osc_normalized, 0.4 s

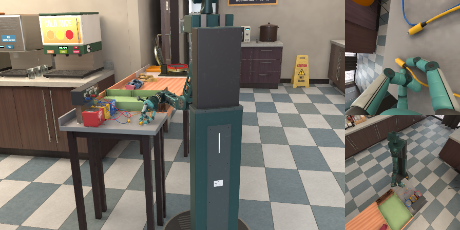R 339 301 19, -45 56 -69, 43 -54 -72, 28, tips 0 30 107, 16 9 152, -16 10 152. Base. Camera -1538 507 645, 93 -20 -30, -21 -98 -2

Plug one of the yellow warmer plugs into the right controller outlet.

[0.003, 0.004, -0.012, 0.000, 0.000, 0.000, 0.53, 0.000, 0.000, 0.000, 0.026, 0.015, 0.019, -0.022, 0.009, 0.021, 0.000, 0.000, 0.000]
